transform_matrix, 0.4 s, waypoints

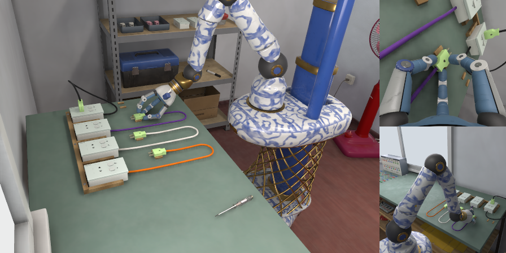R 553 -117 21, 82 0 -58, 29 -87 41, 25, tips 0 -20 147, 18 11 147, -18 10 146. Base. Camera 861 966 686, -36 -76 -54, -92 40 5
matrix: 0.497 0.290 0.818 0.553 0.501 -0.865 0.003 -0.117 0.709 0.408 -0.575 0.021; gripper: 0.025; thumb: 0.000 -0.020 0.147; index: 0.018 0.011 0.147; middle: -0.018 0.010 0.146
base: 0.000 0.000 0.000

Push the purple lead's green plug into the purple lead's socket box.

matrix: 0.495 0.298 0.816 0.552 0.506 -0.862 0.008 -0.116 0.706 0.409 -0.578 0.019; gripper: 0.018; thumb: 0.000 -0.019 0.147; index: 0.011 0.007 0.147; middle: -0.017 0.010 0.146
